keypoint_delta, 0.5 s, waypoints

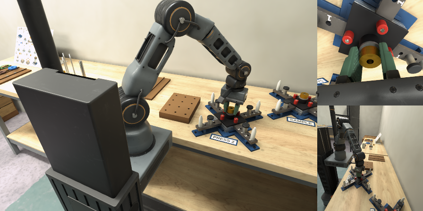R 289 519 755, 1 100 1, -83 0 56, 32. Base. Camera 1465, -3 54 84, 100 5 0

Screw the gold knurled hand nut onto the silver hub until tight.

R500500502493500481507500516 B500500500
